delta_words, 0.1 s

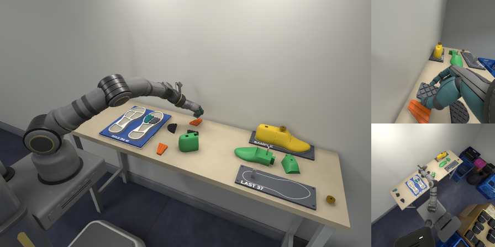R 68 580 943, 35 79 50, 82 0 -57, 21, tips 13 14 104, 13 59 105, 6 38 52. Base. Camera 662, 0 57 82, 100 -1 0

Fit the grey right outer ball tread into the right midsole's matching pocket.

R right 0 close 15t501511498i501489498m500500501 B499554500
